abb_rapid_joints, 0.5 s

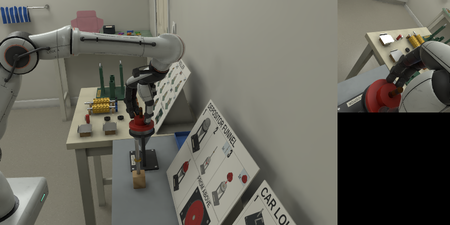R joints -12 23 75 -9 123 -159, 536 214 186, -1 1 -100, -61 79 1, 50, tips 22 30 177, 34 102 179, 8 102 179, -14 60 80, -31 59 72. Torso joints 384. Base. Camera 608 -901 675, 2 92 -40, 100 -3 -2
MoveAbsJ [-11.5,23.1,74.9,-8.5,122.7,-158.6], vmax, fine, tool0;
g_MoveTo 50.3;
Set_thumb [22.4,29.9,176.6];
Set_index [34.2,101.7,178.7];
Set_middle [7.9,101.5,178.6];
Set_ring [-14.0,60.4,79.8];
Set_little [-31.0,59.2,72.4];
Set_torso [384.1];
Set_base [0.0,0.0,0.0];

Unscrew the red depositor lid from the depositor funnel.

MoveAbsJ [-9.8,17.2,83.6,3.0,106.9,-139.4], vmax, fine, tool0;
g_MoveTo 62.0;
Set_thumb [21.5,24.6,176.6];
Set_index [33.7,107.7,178.2];
Set_middle [8.8,107.7,177.7];
Set_ring [-13.9,57.6,90.7];
Set_little [-30.6,55.7,82.4];
Set_base [0.1,-0.1,0.0];
